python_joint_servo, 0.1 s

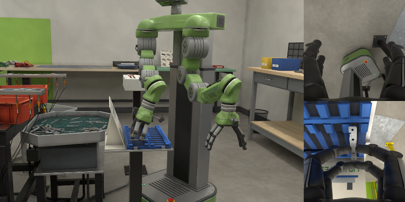R joints -55 45 16 37 119 119 134, 491 241 111, 29 -19 -94, 52 85 -1, 6, tips 18 -12 131, 18 10 131, -18 6 130, -18 -6 130. L joints 64 -27 81 58 57 -143 138, 245 540 114, 0 0 -100, 83 -56 0, 126, tips 18 74 147, 18 -74 147, -18 -74 147, -18 74 147. Torso joints 534. Base. Camera 1234 1228 514, -63 -75 -18, -77 64 2
right.servo_j([-0.962, 0.778, 0.281, 0.649, 2.082, 2.078, 2.331])
right.gripper.move(0.006)
right.move_thumb(0.018, -0.012, 0.131)
right.move_index(0.018, 0.010, 0.131)
right.move_middle(-0.018, 0.006, 0.130)
right.move_ring(-0.018, -0.006, 0.130)
left.servo_j([1.123, -0.475, 1.406, 1.004, 0.988, -2.502, 2.412])
left.gripper.move(0.126)
left.move_thumb(0.018, 0.074, 0.147)
left.move_index(0.018, -0.074, 0.147)
left.move_middle(-0.018, -0.074, 0.147)
left.move_ring(-0.018, 0.074, 0.147)
torso.move(0.534)
base.move(0.000, 0.000, 0.000)

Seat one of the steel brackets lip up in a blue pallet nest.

right.servo_j([-0.960, 0.776, 0.274, 0.656, 2.095, 2.058, 2.340])
right.gripper.move(0.000)
right.move_thumb(0.018, -0.006, 0.127)
right.move_index(0.018, 0.002, 0.127)
right.move_middle(-0.018, -0.001, 0.126)
right.move_ring(-0.018, 0.001, 0.126)
left.servo_j([1.123, -0.474, 1.405, 1.002, 0.988, -2.503, 2.412])
